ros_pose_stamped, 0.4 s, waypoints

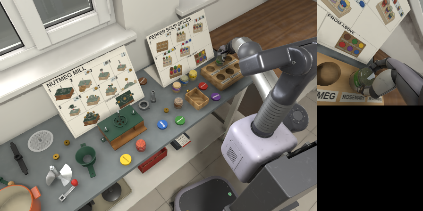R 645 -323 86, 0 0 -100, 96 -26 0, 40, tips 13 12 104, 20 65 106, 6 63 105, -8 37 46. Base. Camera -172 446 1019, 55 -25 -79, -41 -91 0
pose: {position: {x: 0.6453, y: -0.3226, z: 0.0865}, orientation: {x: -0.795, y: -0.607, z: 0.000, w: 0.000}}
gripper: {position: 0.0399}
thumb: {thumb_x: 0.0131, thumb_y: 0.0119, thumb_z: 0.1044}
index: {index_x: 0.0202, index_y: 0.0654, index_z: 0.1055}
middle: {middle_x: 0.0056, middle_y: 0.0633, middle_z: 0.1053}
ring: {ring_x: -0.0084, ring_y: 0.0365, ring_z: 0.0462}
base: {forward: 0.0000, left: 0.0000, turn_left: 0.000}

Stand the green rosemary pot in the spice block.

pose: {position: {x: 0.6449, y: -0.3230, z: 0.0746}, orientation: {x: -0.798, y: -0.603, z: 0.000, w: -0.001}}
gripper: {position: 0.0242}
thumb: {thumb_x: 0.0150, thumb_y: 0.0388, thumb_z: 0.0975}
index: {index_x: 0.0181, index_y: 0.0501, index_z: 0.1024}
middle: {middle_x: 0.0056, middle_y: 0.0519, middle_z: 0.1021}
ring: {ring_x: -0.0084, ring_y: 0.0358, ring_z: 0.0469}
base: {forward: -0.0006, left: 0.0007, turn_left: 0.000}
